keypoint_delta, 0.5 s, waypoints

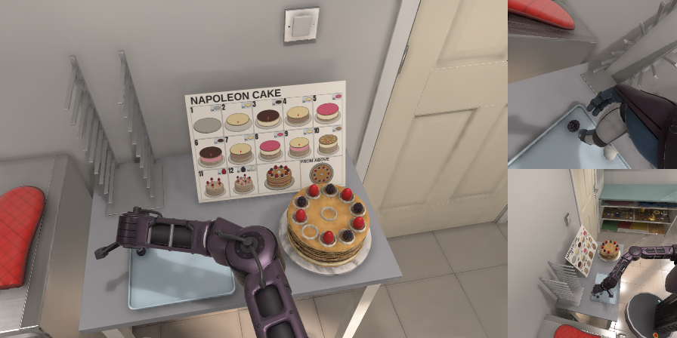R -290 850 503, 0 100 -1, -41 1 91, 32, tips 12 17 104, 20 61 105, 5 61 105, -8 34 55, -18 33 50. Base. Camera 1721, -1 76 65, 100 1 0

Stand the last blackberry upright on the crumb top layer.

R499546499502500497498499505t500500500r500500500l501500499 B500500500
